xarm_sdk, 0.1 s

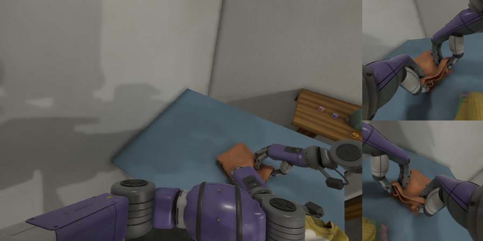R 427 -237 28, -11 19 -97, 62 78 8, 24, tips 15 30 124, 21 67 126, 4 71 125, -14 72 123. L 365 -173 29, 17 -19 -97, -92 -39 -8, 24, tips 15 -29 125, 21 -65 127, 4 -71 125, -14 -70 123. Base. Head 8 48. Camera 151 11 545, 66 9 -74, 14 -99 0
right.set_servo_cartesian([427.0, -237.0, 28.5, 175.1, -12.1, 142.6])
right.set_gripper_position(209)
right.move_thumb(15.2, 30.4, 123.8)
right.move_index(21.4, 67.2, 126.4)
right.move_middle(4.2, 70.8, 124.8)
right.move_ring(-13.5, 72.3, 123.4)
left.set_servo_cartesian([365.4, -172.6, 29.1, -175.1, -13.9, -68.4])
left.set_gripper_position(216)
left.move_thumb(15.3, -28.9, 124.7)
left.move_index(21.2, -65.2, 126.9)
left.move_middle(4.1, -71.4, 125.3)
left.move_ring(-13.7, -69.8, 123.2)
base.move(0.0, 0.0, 0.0)
head.move(8.0, 47.9)

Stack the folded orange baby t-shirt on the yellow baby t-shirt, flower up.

right.set_servo_cartesian([425.4, -240.1, 27.8, 175.2, -12.1, 142.6])
right.set_gripper_position(562)
right.move_thumb(15.1, 7.4, 123.9)
right.move_index(20.4, 85.1, 124.7)
right.move_middle(3.9, 84.0, 125.3)
right.move_ring(-12.4, 82.1, 121.7)
left.set_servo_cartesian([361.5, -174.7, 29.1, -175.1, -13.9, -68.4])
left.set_gripper_position(545)
left.move_thumb(15.1, -7.5, 123.9)
left.move_index(20.7, -83.5, 124.7)
left.move_middle(4.1, -84.1, 125.1)
left.move_ring(-12.5, -81.8, 122.0)
base.move(0.0, 0.1, 0.0)
